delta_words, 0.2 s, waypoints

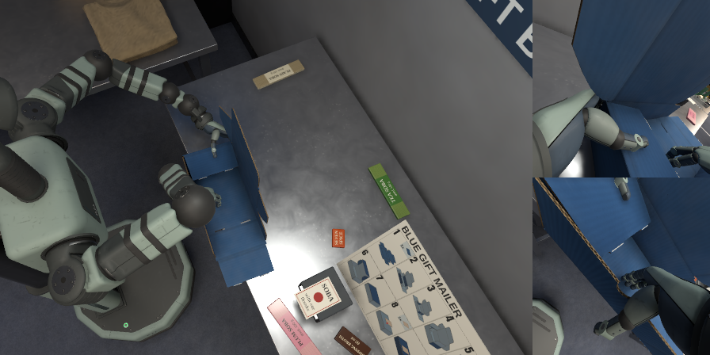R -161 1268 440, -26 96 -12, 88 29 37, 81, tips 13 -6 103, 18 89 104, 3 89 106, -10 91 102. L -84 1224 596, 17 24 -95, -95 -22 -22, 65, tips 19 -2 105, 17 -79 106, 3 -81 105, -10 -82 102. Base. Camera 2097, 4 92 39, 100 -4 0

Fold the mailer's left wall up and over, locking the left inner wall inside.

R left 4 down 8 near 1 tipnear 1 tipleft 2t500500500m505506499r500500500 L left 1 down 6 tipaway 0 close 1t493502499i500501500m500503500r500501500 B500500500
